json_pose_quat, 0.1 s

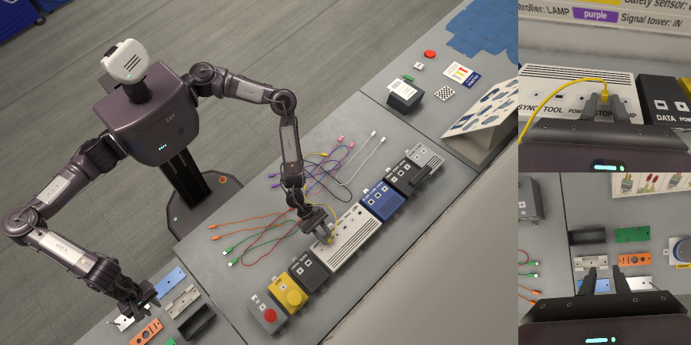R 517 -411 212, 24 0 -97, 0 -100 0, 30. L 724 217 63, 85 0 -53, 0 -100 0, 27. Base. Camera 947 -147 1438, -40 24 -88, 66 74 -10
{"right": {"position": [0.517, -0.411, 0.212], "rotation": [0.001, -0.992, -0.002, -0.123], "gripper": 0.030}, "left": {"position": [0.724, 0.217, 0.063], "rotation": [0.001, 0.874, 0.002, 0.485], "gripper": 0.027}, "base": [0.000, 0.000, 0.000]}

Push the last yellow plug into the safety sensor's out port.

{"right": {"position": [0.516, -0.411, 0.212], "rotation": [0.000, -0.992, -0.002, -0.123]}, "left": {"position": [0.721, 0.217, 0.067], "rotation": [-0.004, 0.876, 0.005, 0.482], "gripper": 0.026}}
